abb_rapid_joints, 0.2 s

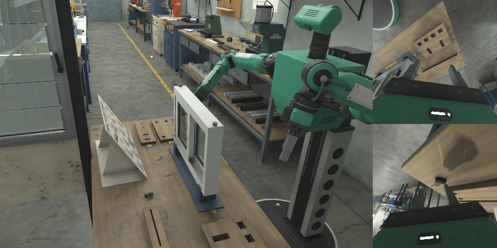R joints 53 80 -80 119 31 -79 81, 489 -530 855, 36 -52 -78, 52 80 -29, 48. L joints 126 78 -102 109 97 -98 -10, 509 469 1185, 24 0 -97, 64 76 16, 76. Torso joints 644. Base. Camera 964 1009 1577, -28 -85 -44, -95 30 2
T_ROB_R: MoveAbsJ [52.6,79.9,-80.1,119.1,30.8,-78.8,80.7], vmax, fine, tool0;
T_ROB_R: g_MoveTo 47.8;
T_ROB_L: MoveAbsJ [125.8,78.5,-101.6,108.9,97.3,-97.7,-10.4], vmax, fine, tool0;
T_ROB_L: g_MoveTo 75.9;
Set_torso [643.6];
Set_base [0.0,0.0,0.0];

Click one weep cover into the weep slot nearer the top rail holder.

T_ROB_R: MoveAbsJ [52.2,80.3,-78.4,118.0,36.6,-76.0,86.4], vmax, fine, tool0;
Set_base [-0.1,0.0,0.0];
